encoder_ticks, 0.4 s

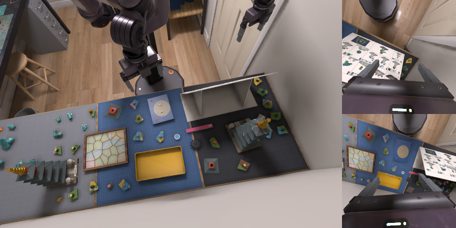R joints 148 12 -144 72 -83 62 125, 538 -202 403, 0 0 -100, 0 100 0, 110. L joints -33 145 35 84 -81 45 121, 521 327 325, 0 0 -100, 0 100 0, 110. Torso joints 683. Base. Camera 897 -266 897, -37 13 -92, 51 86 -8
3734,2189,409,2871,1102,2759,3469,110,1669,3702,2446,3005,1125,2555,3421,110,683,0,0,2048

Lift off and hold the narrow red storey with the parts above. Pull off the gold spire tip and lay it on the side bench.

3737,2177,398,2858,1095,2774,3454,110,1672,3708,2443,2998,1120,2562,3414,110,641,0,0,2048
